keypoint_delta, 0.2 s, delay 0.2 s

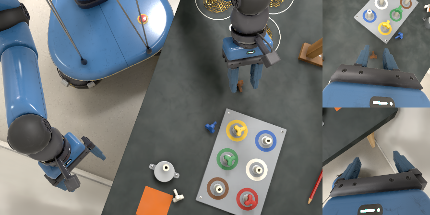R -183 804 -60, 26 89 -36, -68 -9 -72, 94. L 200 745 147, 12 79 -60, -98 1 -18, 41. Camera 1608, 1 99 12, 100 -1 0

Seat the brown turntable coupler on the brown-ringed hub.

R500501500 L499513510508494492506495499
